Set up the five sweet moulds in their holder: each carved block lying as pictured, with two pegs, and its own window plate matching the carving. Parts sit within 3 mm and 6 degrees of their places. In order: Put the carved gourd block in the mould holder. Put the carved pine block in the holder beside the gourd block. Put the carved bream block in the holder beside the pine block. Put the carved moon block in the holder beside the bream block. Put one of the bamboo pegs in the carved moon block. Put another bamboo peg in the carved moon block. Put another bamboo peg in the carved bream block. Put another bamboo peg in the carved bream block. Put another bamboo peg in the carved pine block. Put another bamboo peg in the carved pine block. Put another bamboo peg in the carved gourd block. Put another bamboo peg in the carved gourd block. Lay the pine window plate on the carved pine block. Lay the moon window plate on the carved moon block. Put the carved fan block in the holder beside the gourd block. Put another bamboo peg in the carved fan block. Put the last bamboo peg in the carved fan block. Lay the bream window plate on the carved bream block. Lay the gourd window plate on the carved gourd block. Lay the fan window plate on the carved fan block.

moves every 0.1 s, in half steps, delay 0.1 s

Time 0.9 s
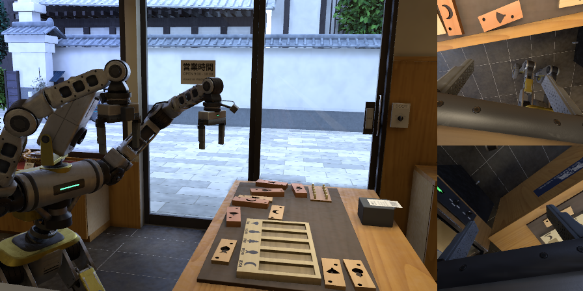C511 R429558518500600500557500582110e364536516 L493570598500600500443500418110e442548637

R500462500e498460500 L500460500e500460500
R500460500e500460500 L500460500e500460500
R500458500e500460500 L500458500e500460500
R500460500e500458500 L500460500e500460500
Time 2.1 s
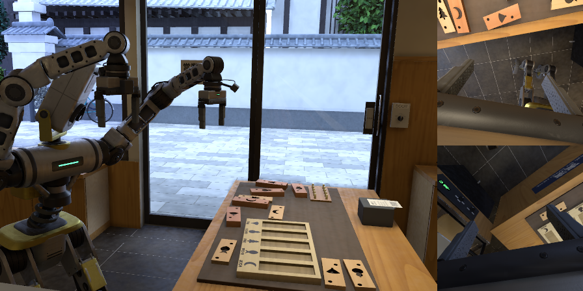C511 R429541518500600500557500582110e363516515 L493553598500600500443500418110e442528638

B500500501
B500500506
B499500514
B498500525
R502500502 B497500535
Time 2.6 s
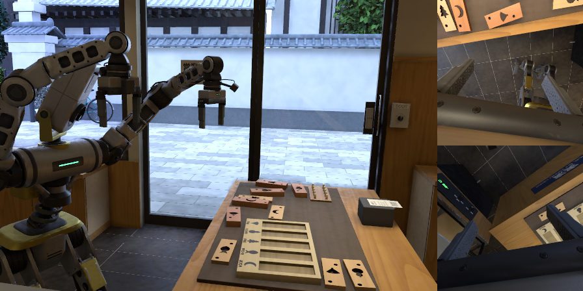C511 R430541519500600500556500583110e364516515 L493552599500600500444500417110e440528640

B497500544
L500500502 B496500551
R500498502 B496500559
L499498504 B495500566
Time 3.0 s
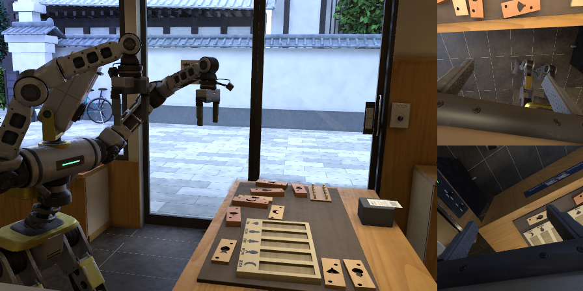C511 R436541531500600500545500590110e372516519 L488553619500600500456500410110e431528652

R500500502 B495499571
B494499575
B494499579
L498500500 B494500581
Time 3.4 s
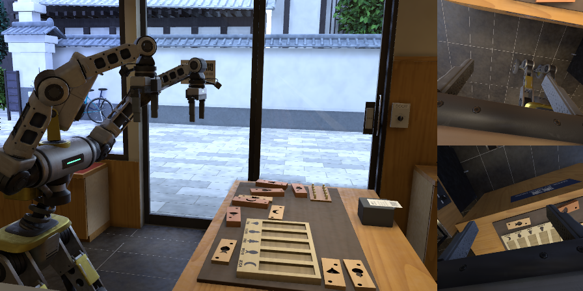C511 R443541551500600500525500597110e382516526 L475552648500600500475500403110e413528668

B494500582
B494500581
B494499579
B495499576
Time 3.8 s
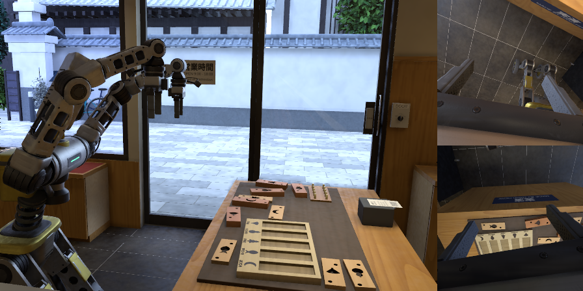C511 R445541576500600500500500600110e393516536 L452553678500600500500500400110e387528682

B495500571
B495500566
B496500560
L500498498 B496500553
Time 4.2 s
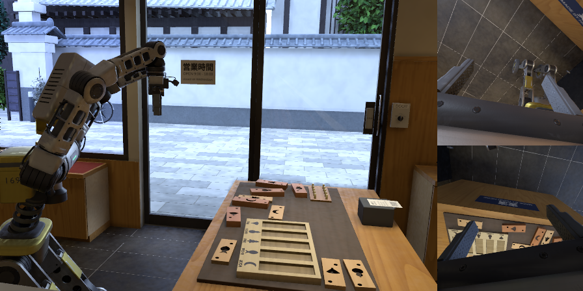C511 R443541595500600500481500598110e399516548 L430552696500600500519500402110e363528689

B497500544
L502500498 B497500535
R500500498 B498500526
B499500516
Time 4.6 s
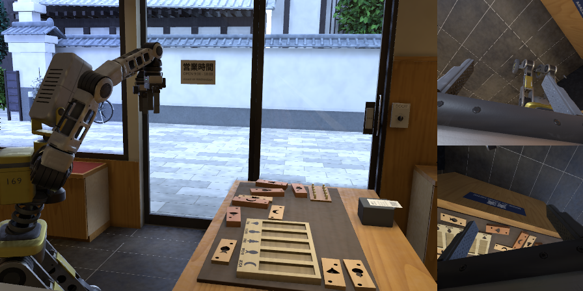C511 R438541611500600500466500594110e402516556 L409552709500600500535500406110e347528690

L502500498 B501500508
R502500498 B506500509
B517500519
B530500534
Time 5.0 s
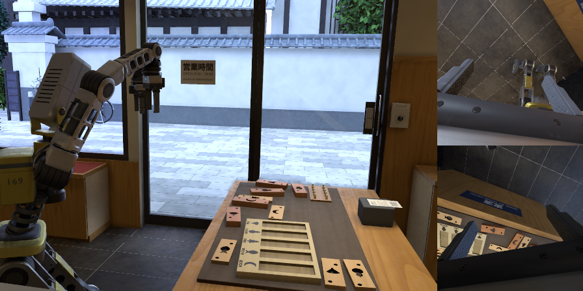C511 R437541614500600500462500593110e404516558 L405552711500600500538500407110e343528690

R503502505 L501504506 B541501547
B550503558
R499500504 B558504566
L500500502 B562504572
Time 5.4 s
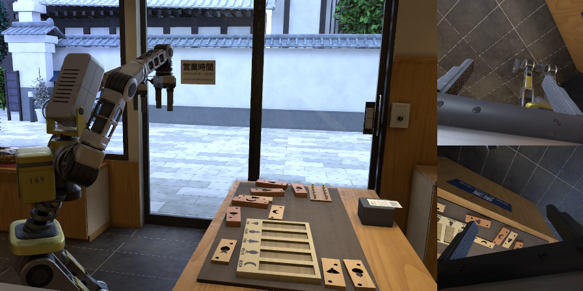C511 R447541633500600500450500587110e421516573 L402552725500600500550500413110e344528697

B564504574
B563504573
L498500500 B560504570
B554504564
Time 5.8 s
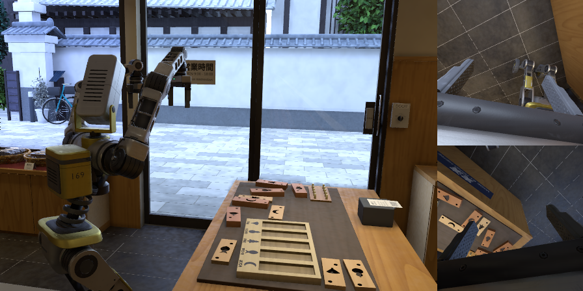C511 R458541669500600500433500574110e446516604 L394552748500600500568500426110e343528708

B546503554
B536502542
L500498498 B525501529
B513500515
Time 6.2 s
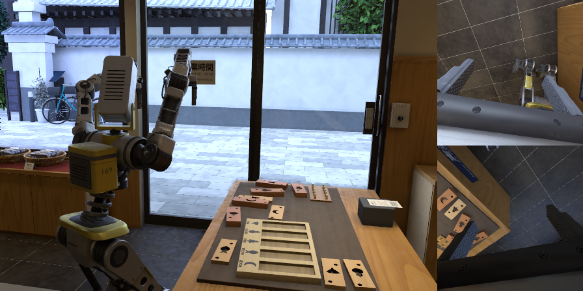C511 R460541697500600500421500562110e459516631 L384553765500600500579500439110e340528716

R501500496 L503498496 B507500500
B513500484
R502500498 B528499470
L507504507 B543498457
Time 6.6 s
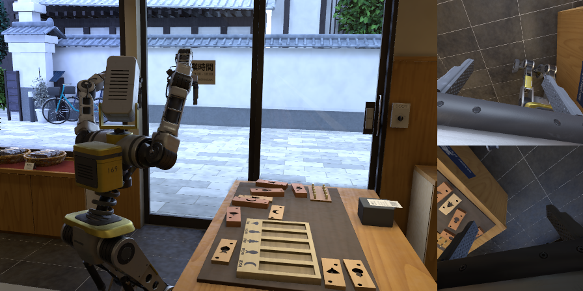C511 R462540700500600500421500561110e462516635 L386552768500600500579500439110e343528720

R507504505 B553497447
B559497441
L502500498 B561497439
B558497441
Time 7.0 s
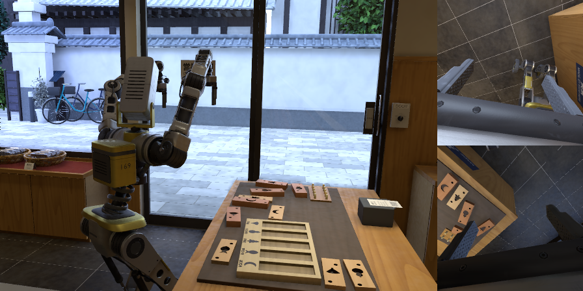C511 R487541706500600500431500572110e477516641 L422552784500600500569500428110e372528742

B552497447
R499498496 B543498456
B531499468
R496498499 L494498499 B516500483
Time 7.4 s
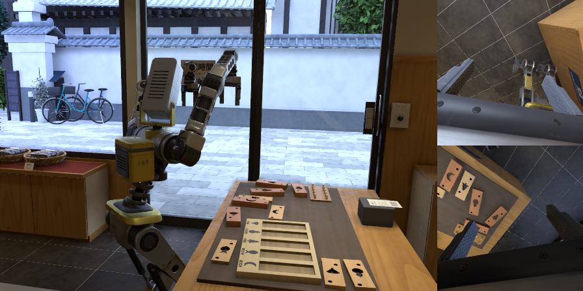C511 R515541707500600500443500582110e494516644 L463553795500600500557500418110e407528761

R494498501
hold
R496498499
hold
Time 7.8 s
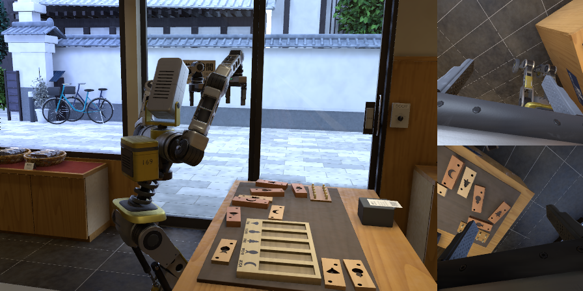C511 R519541707500600500446500584110e497516645 L470552796500600500554500416110e413528764

hold
L498500500
hold
hold
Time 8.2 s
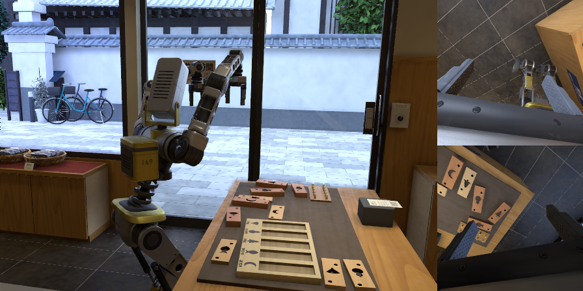C511 R519541707500600500446500584110e497516645 L470552796500600500555500416110e413528764

hold
R502502500
R509510497498502502500
R522528491495506505500e527508494
R539548486493508507500e549516488
